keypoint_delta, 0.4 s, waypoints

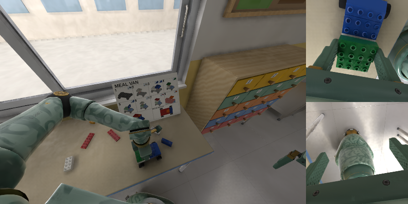R 474 413 39, -4 99 -15, 47 -12 -88, 110. L -43 537 181, 2 100 -1, 36 -2 -93, 62. Base. Camera 614, 0 72 70, 100 0 0

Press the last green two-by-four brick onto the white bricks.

R500500500 L502510498492502513500499494
